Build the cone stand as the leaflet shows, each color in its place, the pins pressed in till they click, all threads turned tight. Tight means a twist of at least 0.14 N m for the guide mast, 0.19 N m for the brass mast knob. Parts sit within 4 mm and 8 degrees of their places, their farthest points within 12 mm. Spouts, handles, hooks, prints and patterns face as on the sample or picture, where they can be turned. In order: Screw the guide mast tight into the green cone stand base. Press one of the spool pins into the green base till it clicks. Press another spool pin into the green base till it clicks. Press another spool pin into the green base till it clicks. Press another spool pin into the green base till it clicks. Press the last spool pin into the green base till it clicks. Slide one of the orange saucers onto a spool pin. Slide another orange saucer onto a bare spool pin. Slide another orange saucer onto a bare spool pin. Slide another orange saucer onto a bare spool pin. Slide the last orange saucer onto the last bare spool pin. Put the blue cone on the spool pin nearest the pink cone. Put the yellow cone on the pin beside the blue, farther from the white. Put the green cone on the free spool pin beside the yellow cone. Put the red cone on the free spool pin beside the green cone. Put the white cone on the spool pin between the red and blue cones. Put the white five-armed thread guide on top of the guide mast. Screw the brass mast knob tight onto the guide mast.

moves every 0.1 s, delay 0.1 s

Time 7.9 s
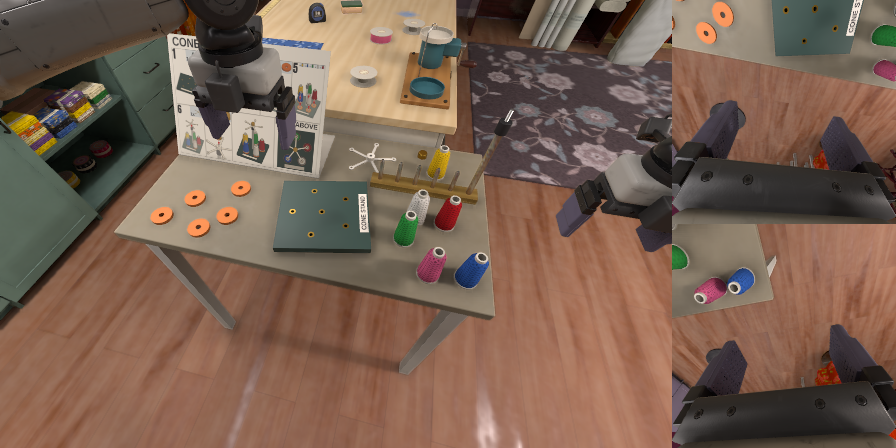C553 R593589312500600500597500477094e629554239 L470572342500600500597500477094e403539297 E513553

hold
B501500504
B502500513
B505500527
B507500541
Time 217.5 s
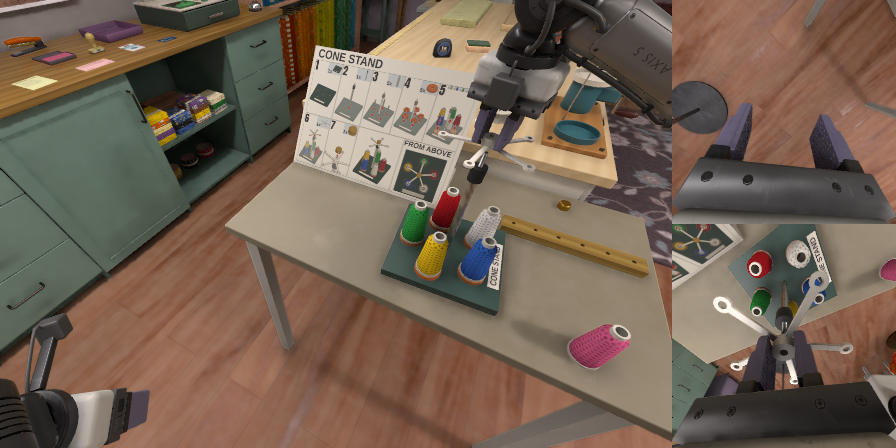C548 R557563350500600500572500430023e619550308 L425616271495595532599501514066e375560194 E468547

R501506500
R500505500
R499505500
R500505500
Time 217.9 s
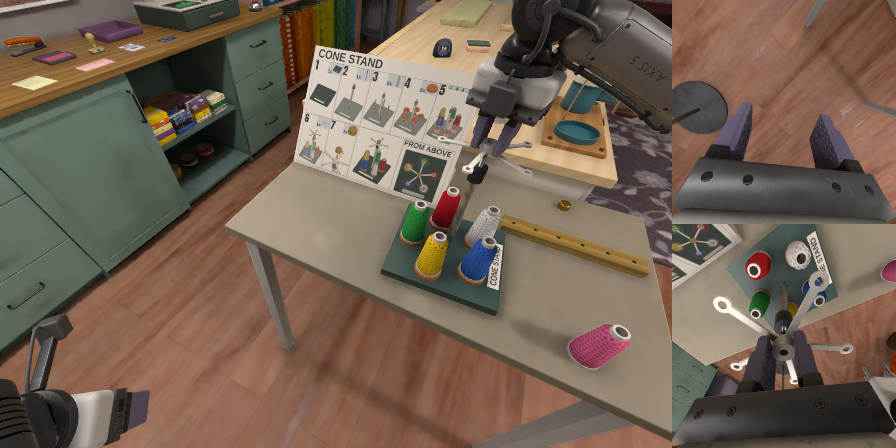C548 R557565350500600500572500430023e620551308 L425616271495595532599501514066e375560194 E468547

R500506500
R500505500
R500505500
R500505500
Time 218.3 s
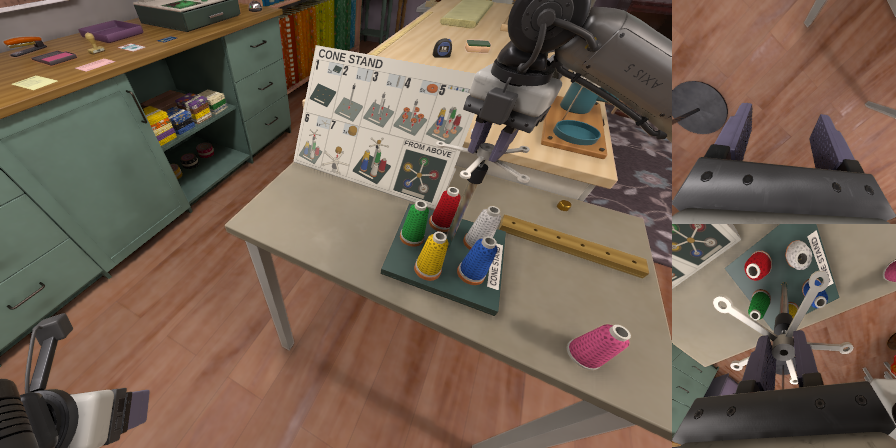C548 R557567350500600500572500430023e620552308 L425616271495595532599501514066e375560194 E468547

R500506500
R500506500
R500506500
R500505500
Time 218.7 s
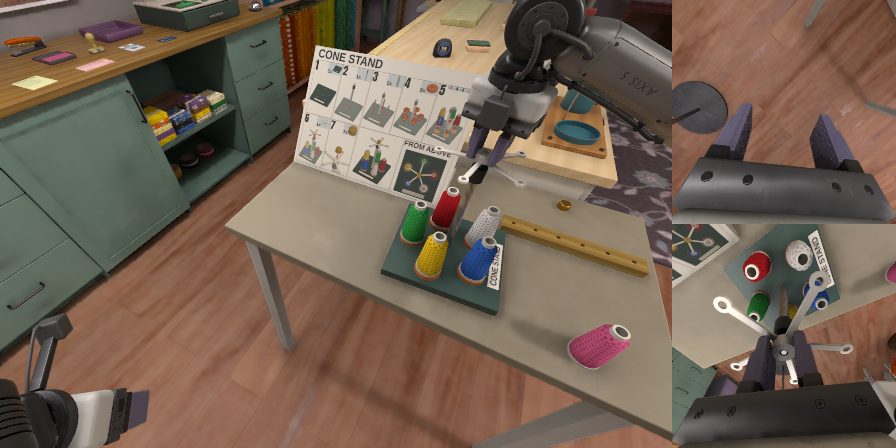C548 R557570350500600500572500430023e621553308 L425616271495595532599501514066e375560194 E468547

R500505500
R500505500
R500505500
hold
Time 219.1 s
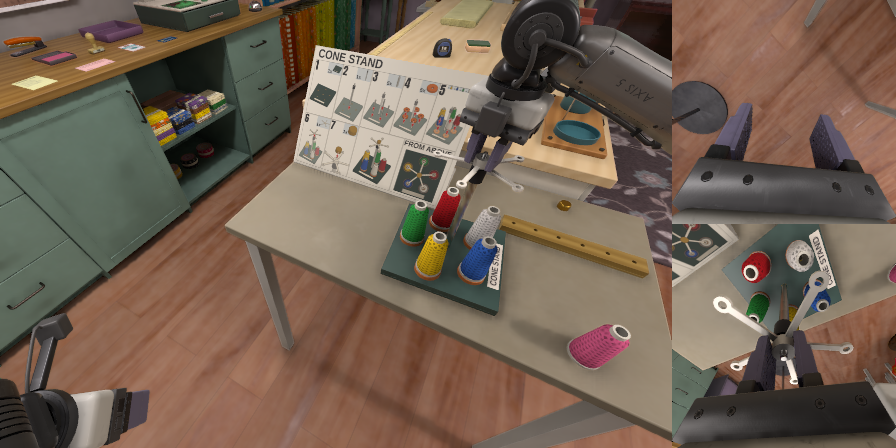C548 R557572350500600500572500430023e621554308 L425616271495595532599501514066e375560194 E468547

hold
R500500500500500500516
hold
hold
hold
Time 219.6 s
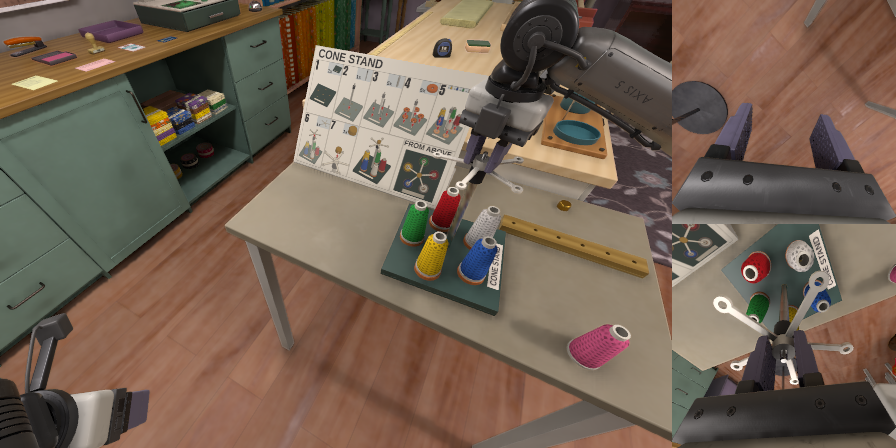C548 R557572350500600500572500430029e622555308 L425616271495595532599501514066e375560194 E468547

hold
hold
R500499500
R500492500
R502484501
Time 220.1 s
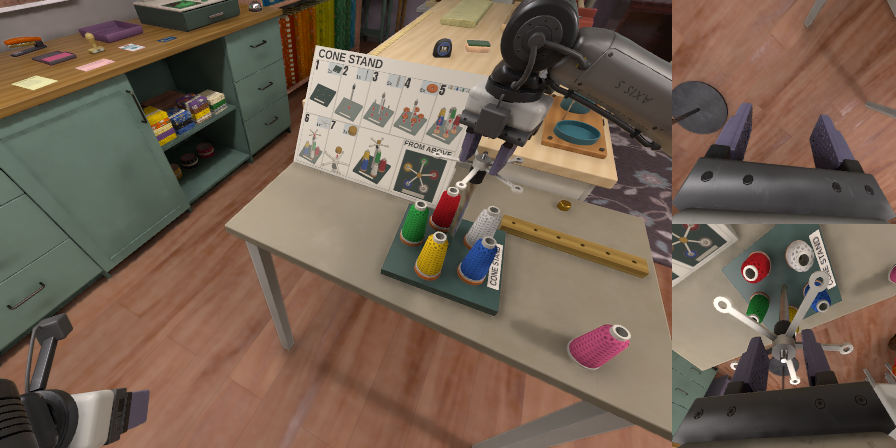C548 R557572350500600500572500430039e622555308 L425616271495595532599501514066e375560194 E468547

R514483505
R527488510500499500503
R540499515500498500500
R547509518500497500500
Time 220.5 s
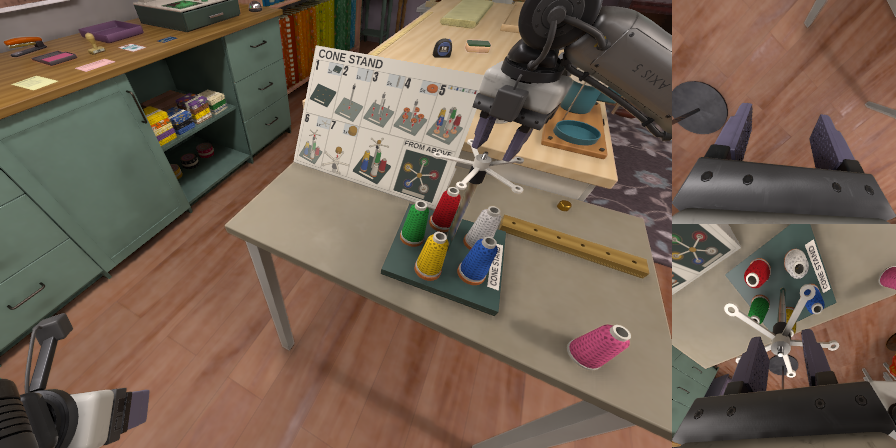C548 R563566352500600500572500431039e622554307 L425616271495595532599501514066e375560194 E468547

R550518520500496500500
R549523520500495499500
R547527521500496499500
R545529521500496500500
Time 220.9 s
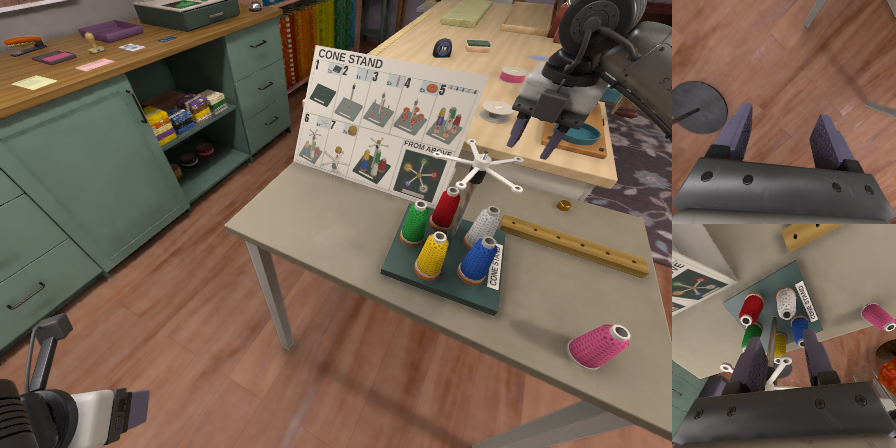C548 R582572360500600500576500435042e629561302 L425616271495595532599501514066e375560194 E468547

R544531520500496500500
R543532520501495500500
R542534520501495499500
R541534520500496499500
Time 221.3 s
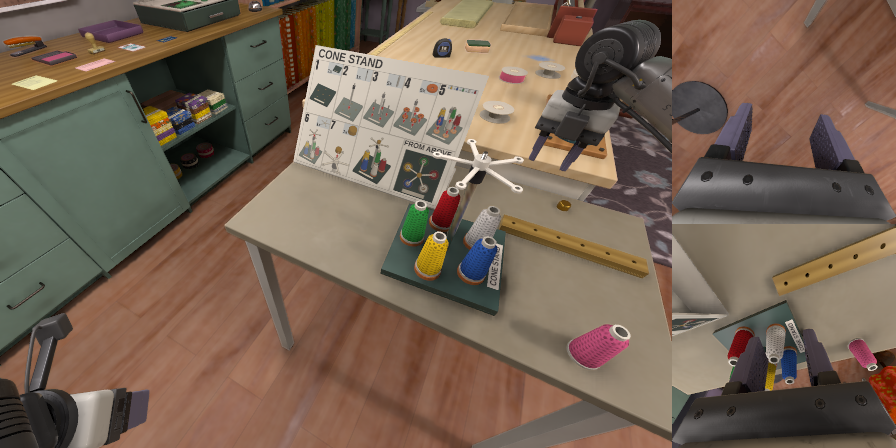C548 R601585368499600500580500440042e634566299 L425616271495595532599501514066e375560194 E468547

R541535520500496500500
R541535520501496500500
R540536520501495500500e496501503
R539537520501495500500e493500508
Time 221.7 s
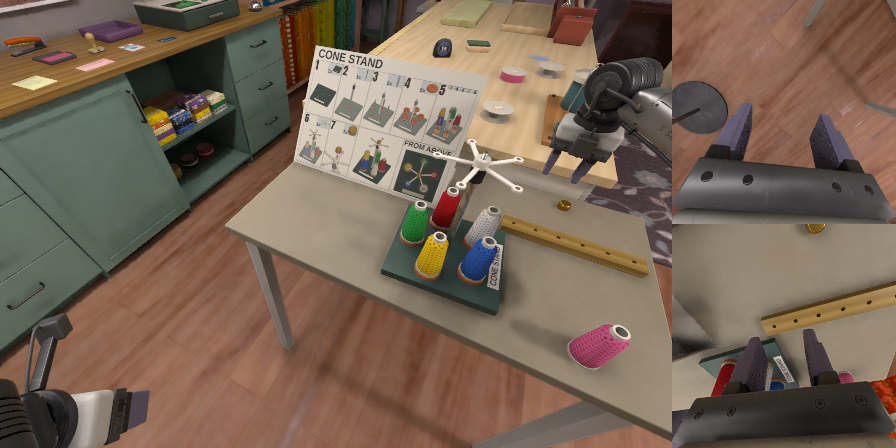C548 R618599376500600500583500445042e635569298 L425616271495595532599501514066e375560194 E468547

R537537520501495500500e489500511
R536537517500496499500e485501515
R532533514500497499500
R527527512501497500500
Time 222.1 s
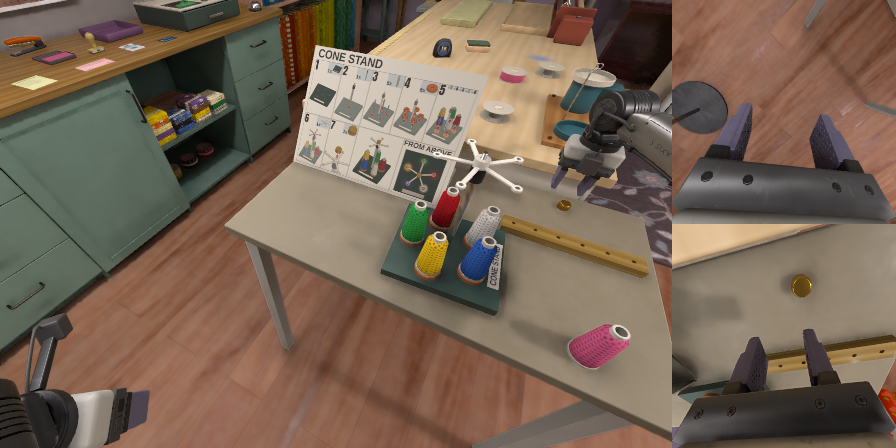C548 R634615384500600499587500451042e630569303 L425616271495595532599501514066e375560194 E468547

R519519508
R512512505
R505506503
R502502501
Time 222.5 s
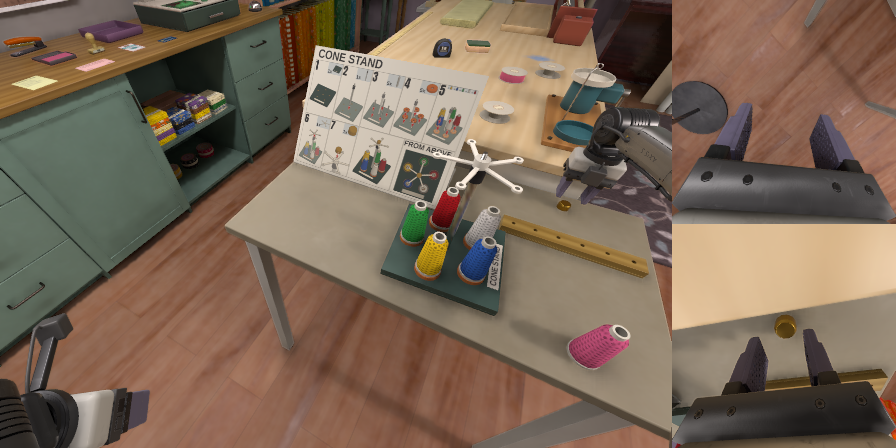C548 R643624387499600500588500453042e624571308 L425616271495595532599501514066e375560194 E468547

hold
hold
R499506501
R499512501
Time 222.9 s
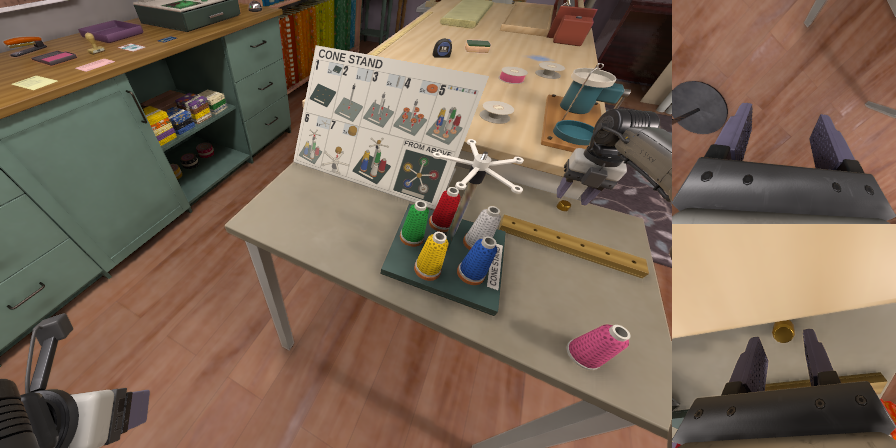C548 R644624387500600500588500453042e624572308 L425616271495595532599501514066e375560194 E468547

R499516500
R500517500500500499500
R500514500
R500509500
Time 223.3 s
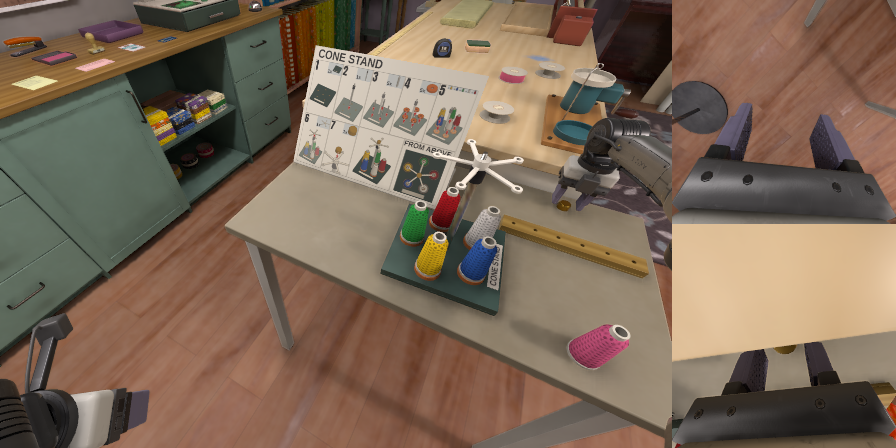C548 R643630388500600500588500453042e623574309 L425616271495595532599501514066e375560194 E468547

R501504500
hold
hold
R499500500500500500481
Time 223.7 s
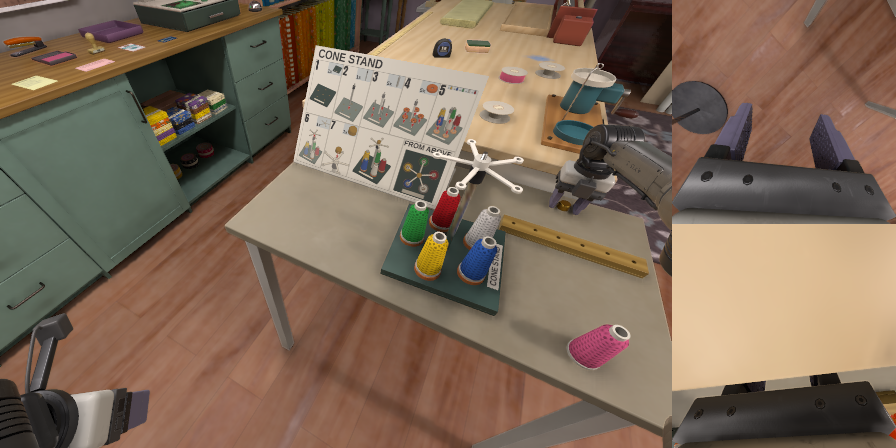C548 R644632388501600500588499453042e623575309 L425616271495595532599501514066e375560194 E468547

hold
hold
hold
hold
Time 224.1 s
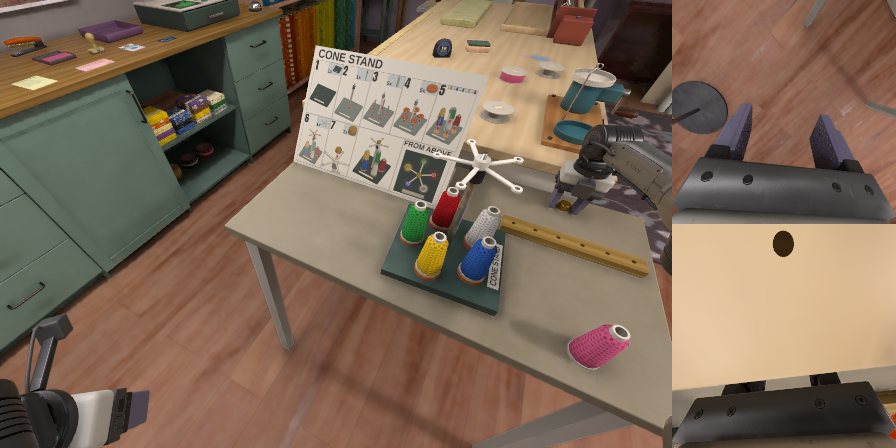C548 R643632388501600500588499453041e623575309 L425616271495595532599501514066e375560194 E468547

hold
R500498500
R499491500500499500500
R496482498500497500500
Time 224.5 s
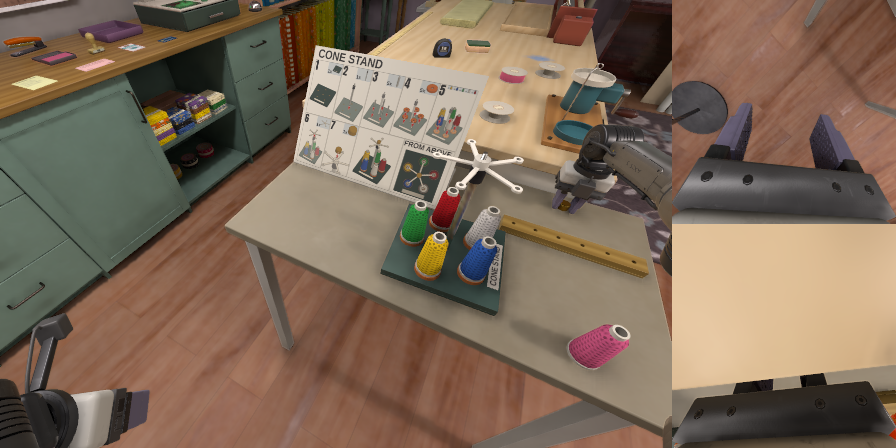C548 R643632388501600500588499453027e623575309 L425616271495595532599501514066e375560194 E468547

R486472494500493500500
R473466490500489500500
R464464487500487501500
R459464485500486501500
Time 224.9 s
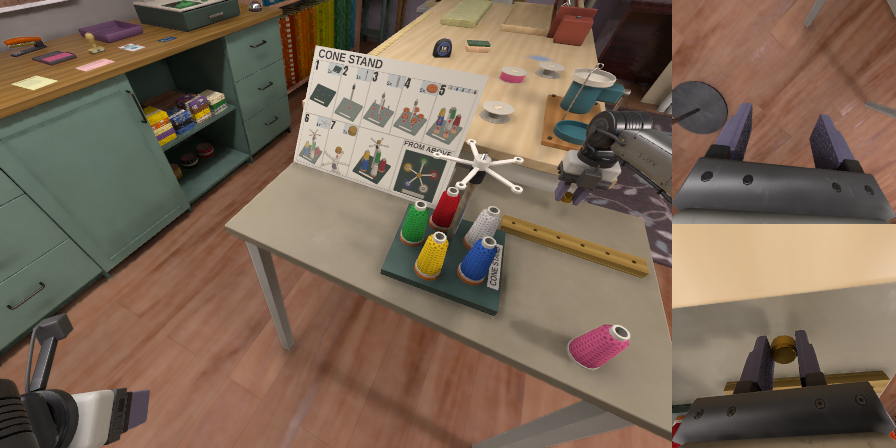C548 R638622385501600500592499461027e629571304 L425616271495595532599501514066e375560194 E468547

R457465484499486500500
R457465485499485500500
R457465486499485500500
R456464487499485500500
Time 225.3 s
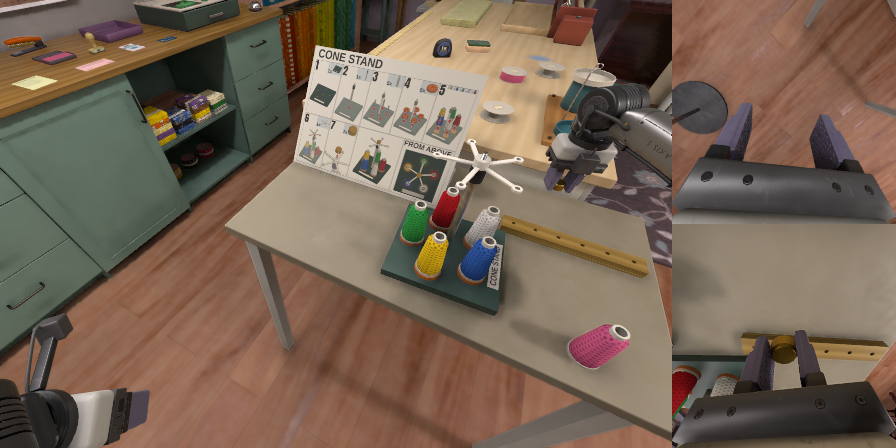C548 R621607379501600501598499481027e634570299 L425616271495595532599501514066e375560194 E468547

R456464489499485500500
R456463490499485501500
R456464491499485501500e488483510
R455464491500486500500
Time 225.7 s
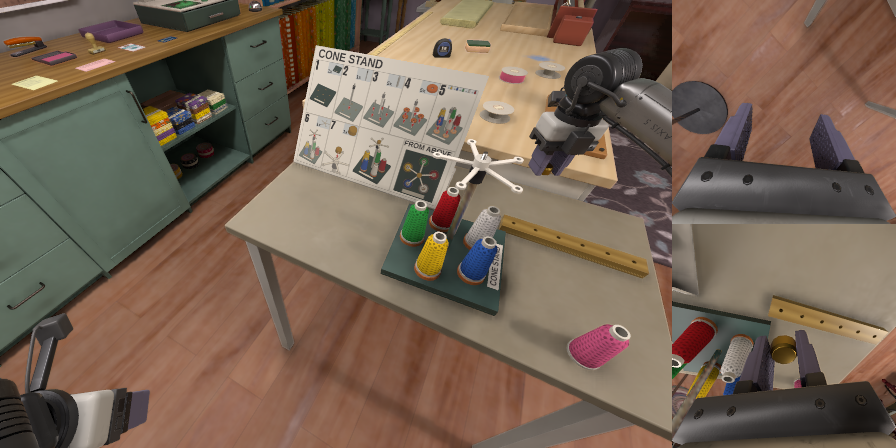C548 R603592374501600500600499502027e632567300 L425616271495595532599501514066e375560194 E468547

R456464488500486500500
R456466485500485500500
R457468480499485500500
R458470477499485500500
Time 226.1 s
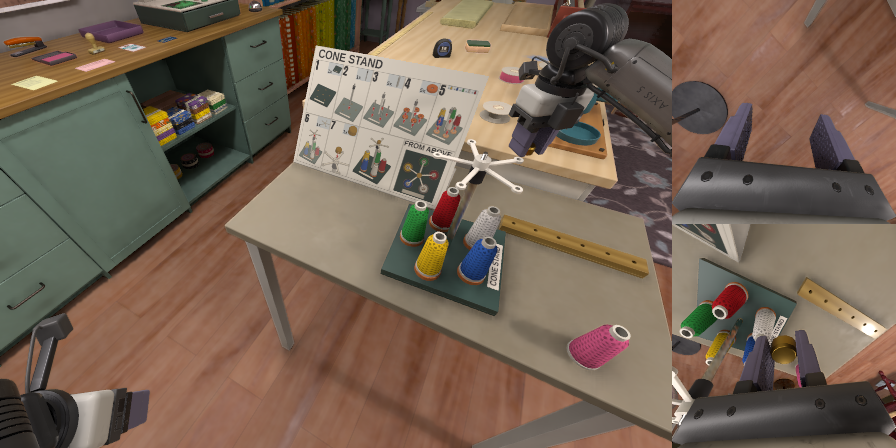C548 R585578369501600501597499522027e627560305 L425616271495595532599501514066e375560194 E468547

R459473472500486501500
R461477470500486501500e491485503
R465482471499488500500
R470488476499490500500
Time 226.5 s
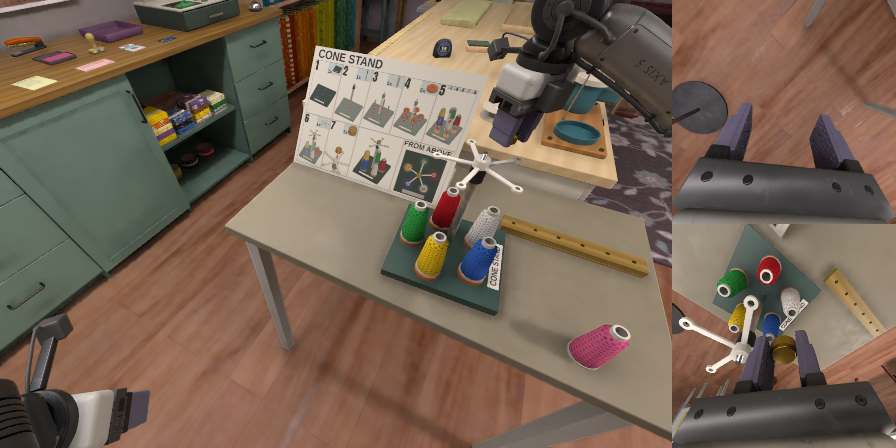C548 R568566358500600501591499542027e622554307 L425616271495595532599501514066e375560194 E468547

R478494483500493500500
R486499490500495500500
R493500495
hold
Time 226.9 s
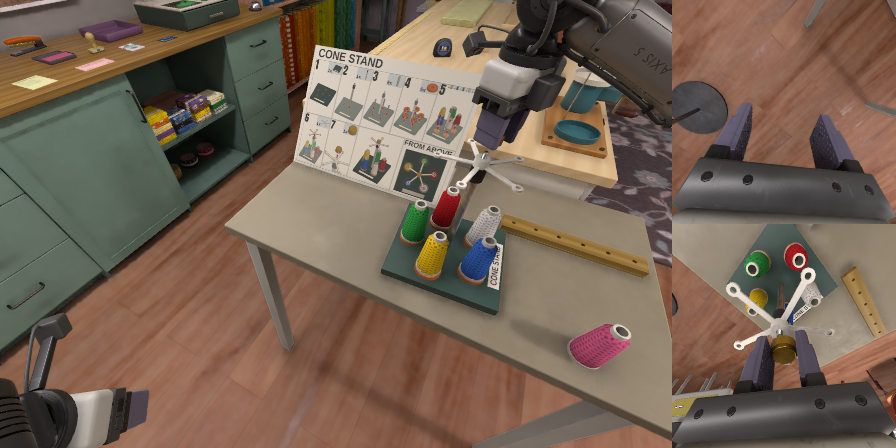C548 R558563350501600501585499552027e619551308 L425616271495595532599501514066e375560194 E468547

hold
hold
R500504500500500501500
R500507500
R500506500
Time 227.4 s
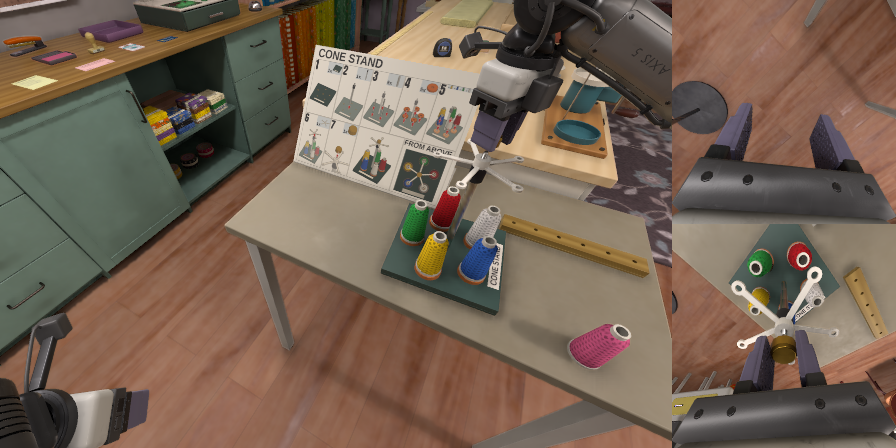C548 R557563350500600500585500553027e619551308 L425616271495595532599501514066e375560194 E468547

R500502500
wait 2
R500500500
R500502500
R500503500
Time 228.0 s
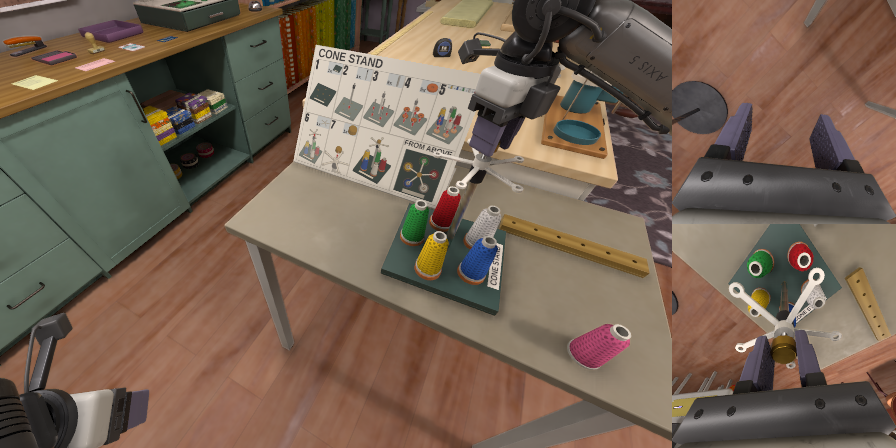C548 R557565350500600500585500553027e620552308 L425616271495595532599501514066e375560194 E468547

R500505500
R500506500
R500506500
R500506500
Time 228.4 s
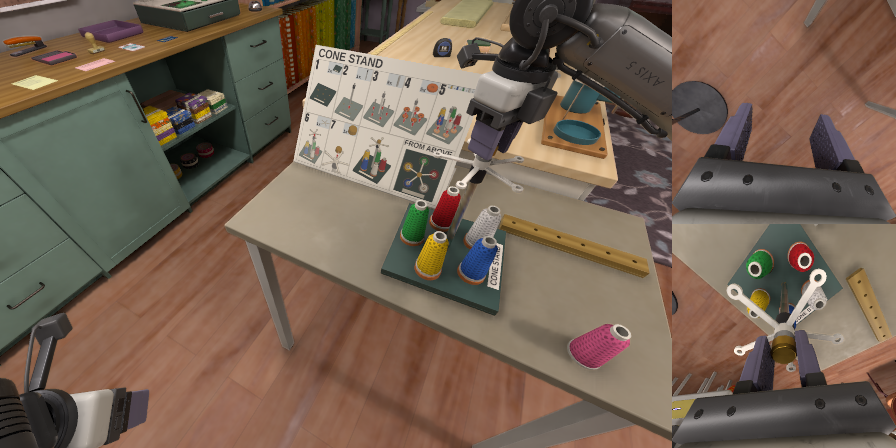C548 R557567350500600500585500553027e620553308 L425616271495595532599501514066e375560194 E468547

R500506500
R500500500
hold
hold
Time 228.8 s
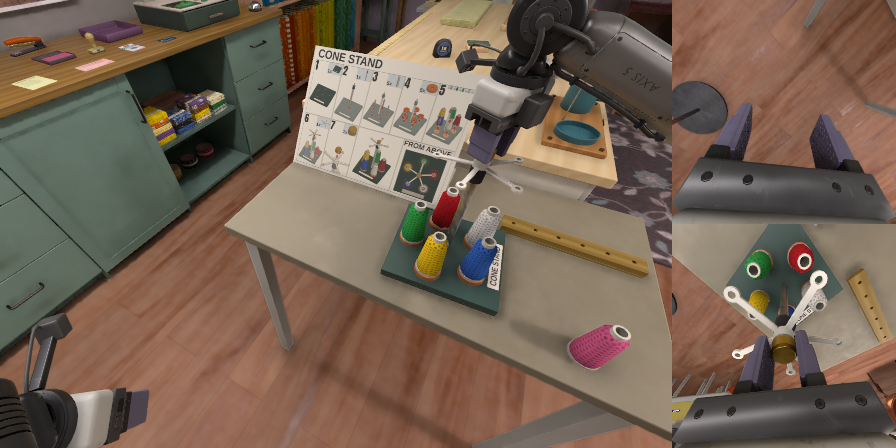C548 R557568350500600500585500553027e620553308 L425616271495595532599501514066e375560194 E468547

hold
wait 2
R500500500500503500505
R500500500499522500500
R500500500499542501500
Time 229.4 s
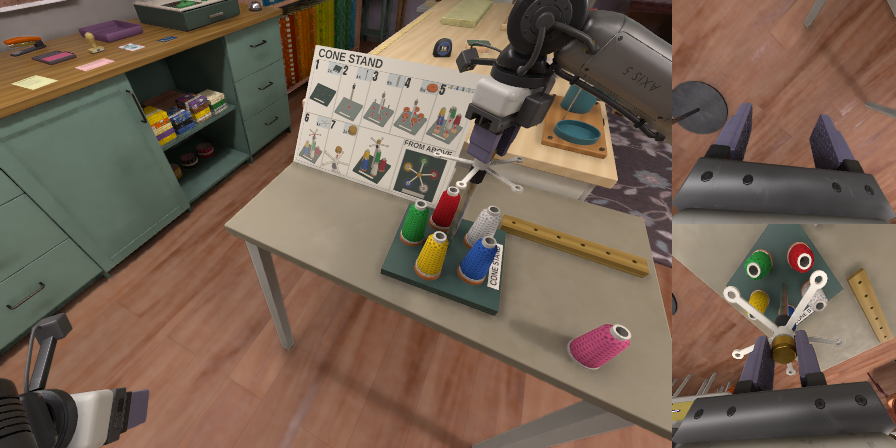C548 R557568350500600500586500551027e620553308 L425616271495595532599501514066e375560194 E468547

R500500499499553501500
R500500499499554501500e501496498
R499500500499555501500
R499500500499555501500
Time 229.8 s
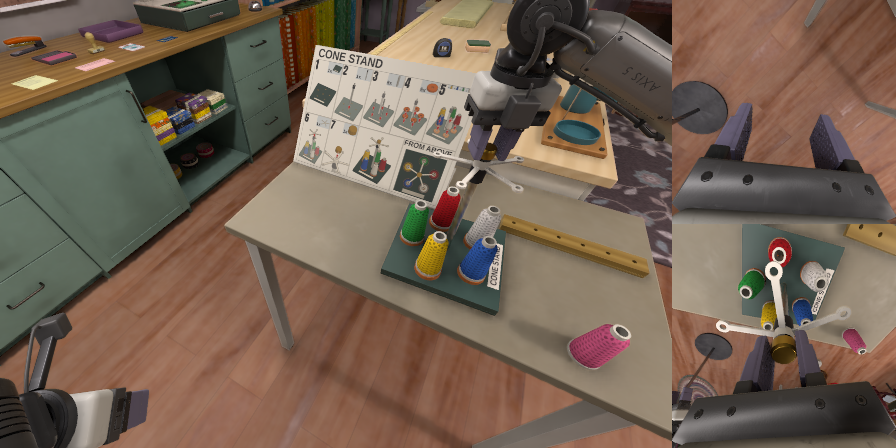C548 R558568350500600500599500487027e621553308 L425616271495595532599501514066e375560194 E468547

R499500500499555501500
R500500499499555501500
R500500499499555501500e502498498
R500500500500555501500
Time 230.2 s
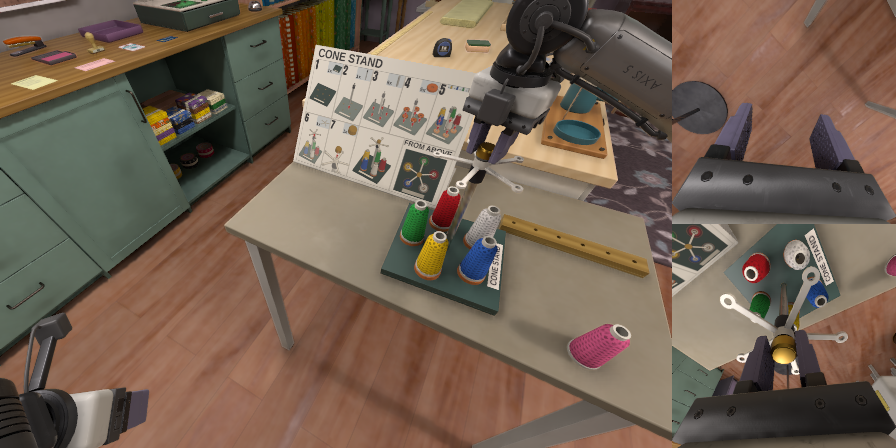C548 R557568350500600500561500421027e621552308 L425616271495595532599501514066e375560194 E468547

R500500500500555500500
R500500500499556500500e501497498
R500500500499556500500
R500500499500555500500
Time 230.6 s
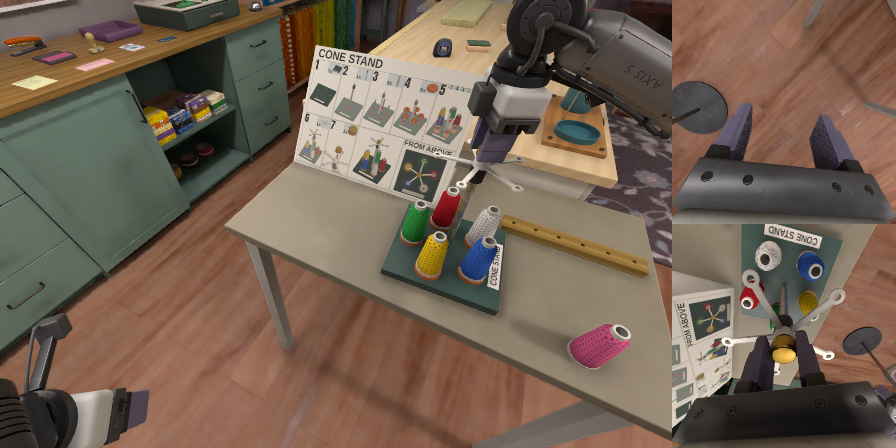C548 R558568350500600500486500401027e621551307 L425616271495595532599501514066e375560194 E468547

R500500499499555500500
R500500500499555500500e501496498
R500500500499555500500
R500500499499555500500
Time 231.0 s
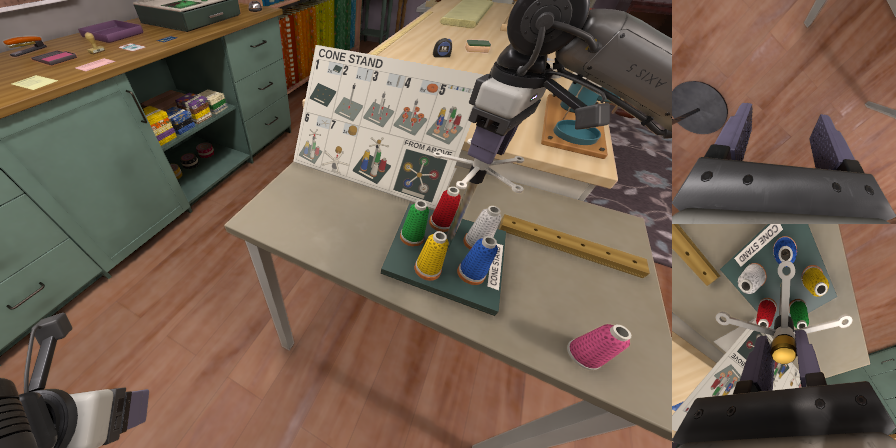C548 R558568350500600500420500440027e621550307 L425616271495595532599501514066e375560194 E468547

R500500499499555500500
R500500499499555500500e501497498
R500500500499555500500
R500500500499555500500
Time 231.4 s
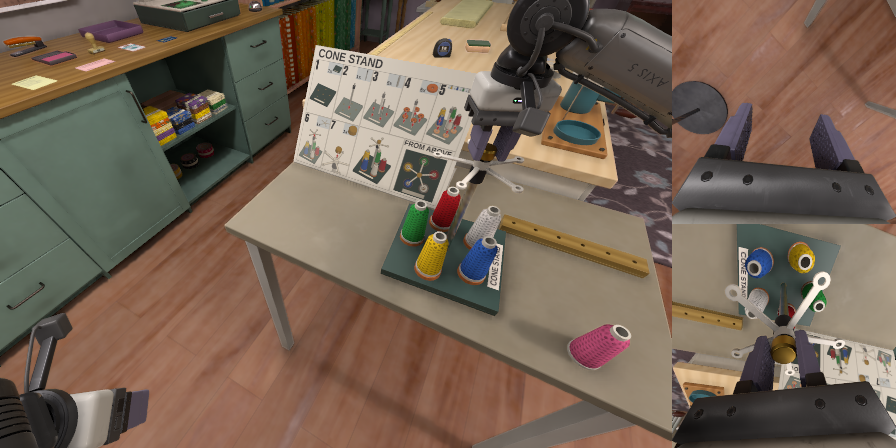C548 R558568350500600500401500514027e621549306 L425616271495595532599501514066e375560194 E468547

R500500499499555500500e500497499
R500500499499556501500
R500500499499556501500
R499500500499555500500e500496498
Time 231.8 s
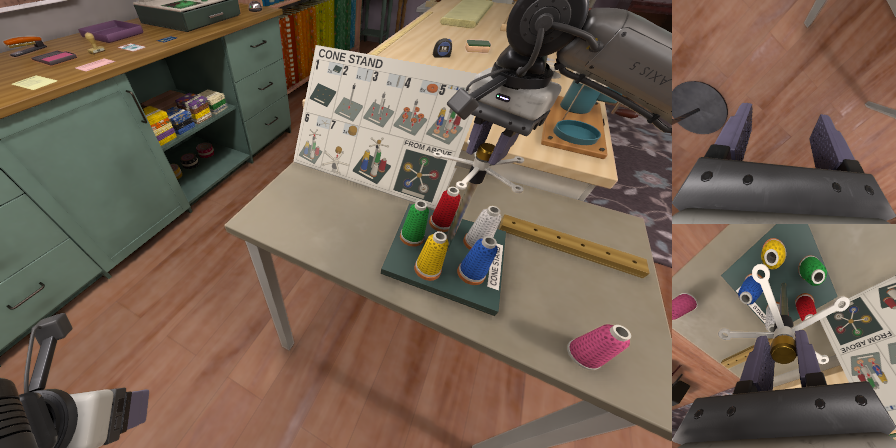C548 R558568350500600500440500580027e621548306 L425616271495595532599501514066e375560194 E468547

R499500500499555500500
R500500500499552500500
R500500499499533501500
R500500499499513501500
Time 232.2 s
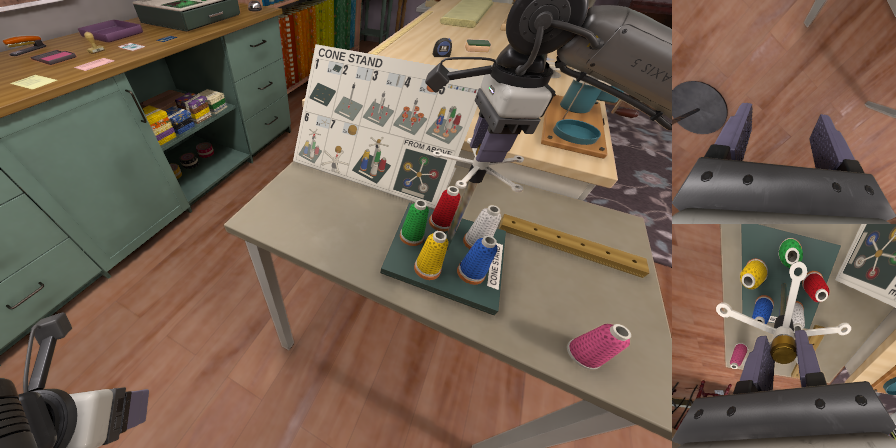C547 R559565350500600500514500599027e622544305 L426613272495595532599501514066e376558196 E468547

hold
hold
R500500500500500500510
R500500500500500500509
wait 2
